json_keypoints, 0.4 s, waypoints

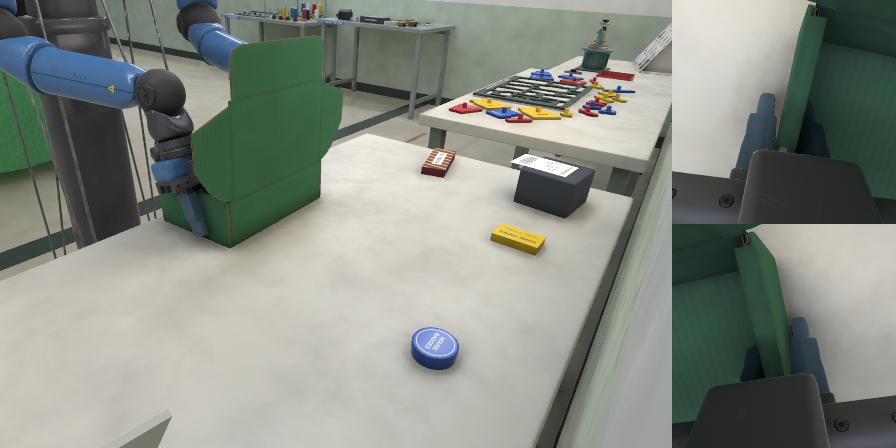R 445 -118 22, 34 0 -94, 1 -100 0, 14. L 431 135 33, 33 10 -94, 7 -99 -8, 16. Base. Camera 1028 -570 408, -50 73 -47, 81 59 4
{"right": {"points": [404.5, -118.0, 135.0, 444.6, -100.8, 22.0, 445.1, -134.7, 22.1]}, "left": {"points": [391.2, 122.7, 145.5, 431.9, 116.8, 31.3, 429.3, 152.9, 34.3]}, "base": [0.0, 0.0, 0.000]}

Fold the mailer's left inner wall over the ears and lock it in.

{"right": {"points": [403.4, -119.4, 126.3, 445.0, -103.6, 13.8, 445.2, -134.5, 13.7]}, "left": {"points": [392.1, 119.9, 127.2, 433.2, 119.4, 13.2, 430.2, 152.4, 16.9]}, "base": [0.0, -0.1, 0.000]}
